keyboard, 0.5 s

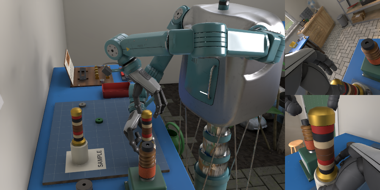R 18 618 894, 48 70 -53, -73 -1 -68, 35, tips 15 11 124, 17 77 125, 7 45 63. L 23 472 886, -1 100 0, -94 -1 35, 39, tips 18 -23 124, 24 -77 126, 6 -77 125. Base. Camera 696, 1 42 91, 100 -1 0

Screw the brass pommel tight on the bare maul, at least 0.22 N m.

R> x15 L> d1 r20 z11 thumb -1 -3 1
